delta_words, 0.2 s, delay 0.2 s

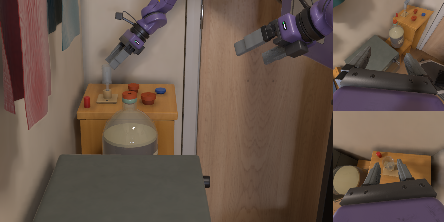R -177 451 1599, -67 71 -21, -30 0 95, 48. L 199 267 1043, -68 55 48, 71 35 61, 94. Camera 583, 1 36 93, 100 -2 0

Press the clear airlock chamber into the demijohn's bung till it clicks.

R left 19 down 20 near 6 tipaway 0 L right 0
